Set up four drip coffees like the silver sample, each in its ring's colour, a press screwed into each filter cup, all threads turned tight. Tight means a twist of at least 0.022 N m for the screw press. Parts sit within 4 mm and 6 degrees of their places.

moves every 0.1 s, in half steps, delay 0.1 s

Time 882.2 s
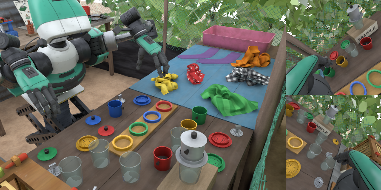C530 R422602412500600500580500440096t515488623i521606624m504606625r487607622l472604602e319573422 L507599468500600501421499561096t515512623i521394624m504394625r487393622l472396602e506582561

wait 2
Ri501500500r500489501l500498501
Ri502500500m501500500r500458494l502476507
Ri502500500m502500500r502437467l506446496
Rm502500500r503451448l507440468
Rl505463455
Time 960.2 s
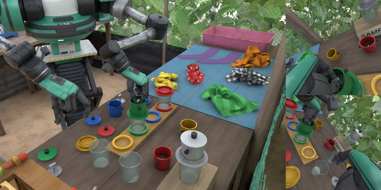C530 R443604407500600501600500491081t515499625i524595626m506596626r490540566l479539559e348528441 L495621449500600500402500520000t515463625i516443626m506457574r490460566l478461560e517569525

Lt502490496i502510496m500500497r500500497l501500497
Lt501488495i502511495
L500500500500502500500i502510496m500500497r500500497l501499497
L500500500500520500500t501488496i502510496m500500497r500500497l501499497
L500502500500542500500m500500497
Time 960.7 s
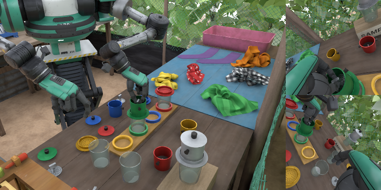C530 R443604407500600501600500491081t515499625i524595626m506596626r490540566l479539559e348528441 L495621449500600500402500520000t515462624i516444625m506457571r490460563l479461557e517569525

L503502501500568500500m500500497r500500497l500500498
L503504501500590500500
L502504499500602500500m500500497r500499497l500500498
L500504500503604501500
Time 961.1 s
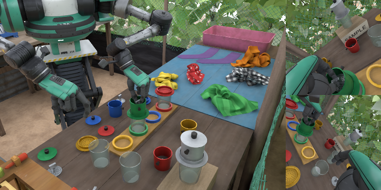C530 R443604407500600501600500491081t515499625i524595626m506596626r490540566l479539559e348528441 L495622448500600501422500563000t515462624i517444625m506457568r490460559l479460554e523565536

L500504500503602501500m500500497r500499498l500499498
L500504500501602502500
L500504500499604503500
L500504500499604503500t502489496m500499498r500499499l500499499
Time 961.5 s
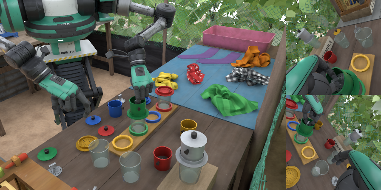C530 R443604407500600501600500491081t515499625i524595626m506596626r490540566l479539559e348528441 L495622448501600502487498599000t515462624i517444625m506456564r490459557l478459552e527560549

L500504500501602502500
L500506500501602502500
L499504498501604502500m500499500r499499499
L497504499501604504500
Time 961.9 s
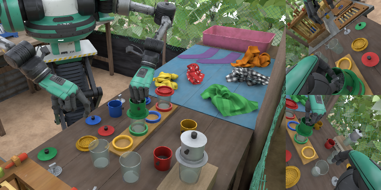C530 R443604407500600501600500491081t515499625i524595626m506596626r490540566l479539559e348528441 L496622448502600501558498581000t515461624i517444625m506455563r490458556l478459551e527560547

L496506501502604503500
L496506501501604502500
L497504502503606501500
L497504502503586501500
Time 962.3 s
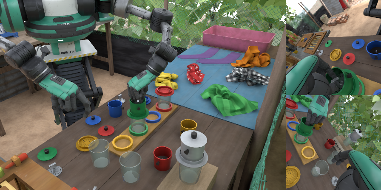C530 R443604407500600501600500491081t515499625i524595626m506596626r490540566l479539559e348528441 L495622447501600500598499519000t515462624i517444625m506455563r490457556l478458551e521564531

L497504502503544501500
L499504503503514501500
hold
L499504503
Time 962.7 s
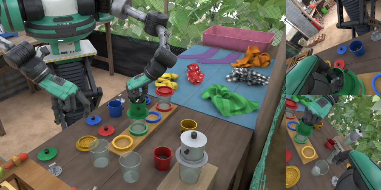C530 R443604407500600501600500491081t515499625i524595626m506596626r490540566l479539559e348528441 L495622447500600500598500480000t515462624i517444625m506455563r490457556l478458551e516564520

hold
Lt501494498i500506498
L498502501t500499500i500501500
L498500501t500501500i500499500
Lt500501500i500498500
L498492501501488502500
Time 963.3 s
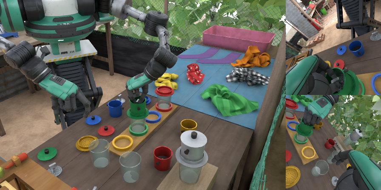C530 R443604407500600501600500491081t515499625i524595626m506596626r490540566l479539559e348528441 L495622448500600500598500479000t515463624i517443625m506455563r490457556l478458551e515564520

L501480502500466500500e523490531
L501474502500438500500e536488558
L501478504500412500500e543490584
L501486504500396500500t500502500m500501502r500501501l500501501e542490592
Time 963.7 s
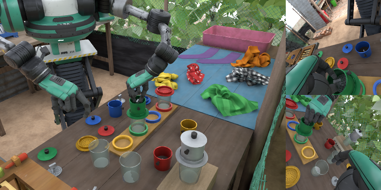C530 R443604406500600501600500491081t515499625i524595626m506596626r490540566l479539559e348528441 L495618447500600501600500504001t515464624i517441625m506455563r490457556l478458551e520562527

L501494502500392500500m500499504r501503503e533486591
L500498500500396500500t500503500i499499500m500500505r500502506l500501504
L498498501497402499500m500503505r500501504
L498498501497410499500i499499500m500503505r500500503l501501506
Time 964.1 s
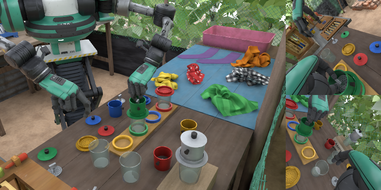C530 R443604407500600501600500491081t515499625i524595626m506596626r490540566l479539559e348528441 L495617448500600502569498572003t515466624i516441625m506454567r490460559l478460552e526559545

L498500501498414501500m500501505r500499504l501500503
L501500502500414500500m500499504l500500503
L503498501499410498500m500500502r500499503l500500502
L502498499499402498500i500499501m500499501r500500502
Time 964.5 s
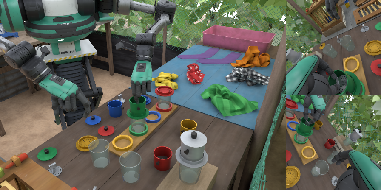C530 R443604407500600501600500491081t515499625i524595626m506596626r490540566l479539559e348528441 L495617449500600502512498599003t515467624i516440625m506457573r490459564l478460558e528558551

L500500500499394498500
L500500500499390498500r500501501l501501501
L500500500500392500500
L501498502500402500500e467524421
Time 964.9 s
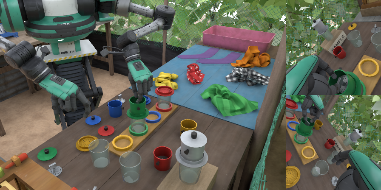C530 R443604407500600501600500491081t515499625i524595626m506596626r490540566l479539559e348528441 L495617449500600501441499581004t515467624i516439626m506456574r490460566l478461559e525563542

L499504503502420499500
L499514503503446498500
L499522503502468499500t500497501i500506500
L501522502502486499500
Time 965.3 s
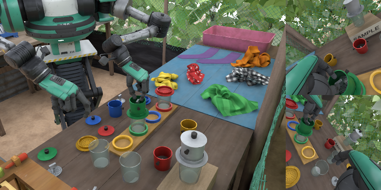C530 R443604407500600501600500491081t515499625i524595626m506596626r490540566l479539559e348528441 L495618449500600500406500535004t515467624i516439626m506456574r490460566l479461560e519568529

L501516502t500496500i501507499
Lt500494499i501507499
Lt500495498i501506498
Lt501491497i502510496m500500498r500500498l500499498
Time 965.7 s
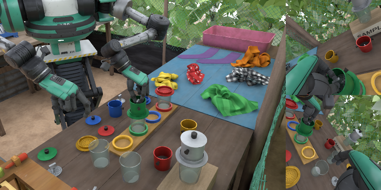C530 R443604407500600501600500491081t515499625i524595626m506596626r490540566l479539559e348528441 L495621449500600501404500529000t515464625i516444626m506456574r490460566l479461560e518570528

Lt501487495i502514494m500500497r500500497l501500497
Li502513495m500500497r500500497l501500497
Lm500500497r500500497l501500497
L500500500500510500500m500500497r500500497
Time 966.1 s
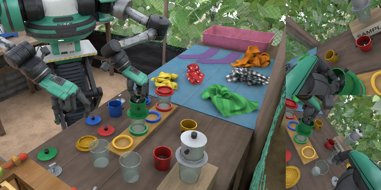C530 R443604407500600501600500491081t515499625i524595626m506596626r490540566l479539559e348528441 L495621449500600501404500529000t515463624i516446626m506456571r490460564l479461557e518570528

L500502500500526500500t502488496m500500497r500500497l500500498
L502504499500556500500m500500497r500500497l500500498
L503504498501584502500
L503502498501598502500m500500497r500499497l500499498
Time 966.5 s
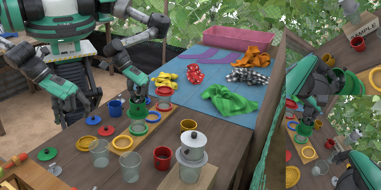C530 R443604407500600501600500491081t515499625i524595626m506596626r490540566l479539559e348528441 L495621449500600501413500548000t515463624i516446626m507456567r490460560l479461554e520568532

L501502497500604500500
L501504497500604500500m500500497l500499498
L499504498501604502500
L499504498501604502500m500499498r499499499l500499499
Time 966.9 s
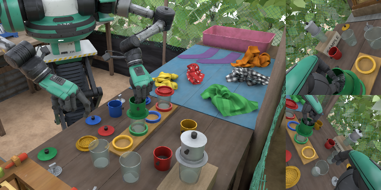C530 R443604407500600501600500491081t515499625i524595626m506596626r490540566l479539559e348528441 L495621448501600502468499595000t515463624i516446626m507456564r490459557l479460552e526563547

L499504498499604503500
L499502498499602503500
L499502498499602503500r500498499l500499500
L499504498499604503500
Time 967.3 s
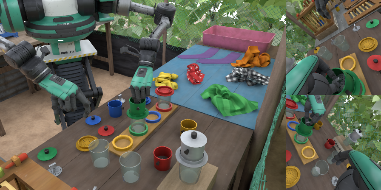C530 R443604407500600501600500491081t515499625i524595626m506596626r490540566l479539559e348528441 L495621448501600501542498591000t515463624i516446626m507455563r490459557l478459551e527560549

L496504498501606504500
L494504499501604502500
L496504501501604502500
L494504502501604502500
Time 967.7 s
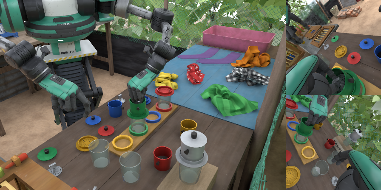C530 R443604407500600501600500491081t515499625i524595626m506596626r490540566l479539559e348528441 L495621447501600500593499537000t515464624i516446626m507455562r490457556l478458551e523564535

L496504501501586502500
L497504502503546501500
hold
hold
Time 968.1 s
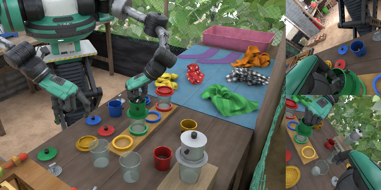C530 R443604407500600501600500491081t515499625i524595626m506596626r490540566l479539559e348528441 L494621447500600500598500480000t515464624i516446626m507455562r490457556l478458551e515565520

hold
L500502500t501493498i501507498
L500502500500500500500t500499500i500501500
L498500501t500501500i500499500
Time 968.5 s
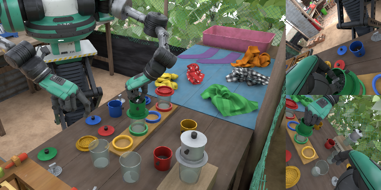C530 R443604407500600501600500491081t515499625i524595626m506596626r490540566l479539559e348528441 L494621447500600501598500480000t515464624i516446626m507455562r490457556l478458551e515565520

L499496503500496500500t500502500i500499500
L501488502500474500500t500502500i500498500
L500478500500448500500t501502500i500498500e531490547
L501478502499420498500t500502500e541488574
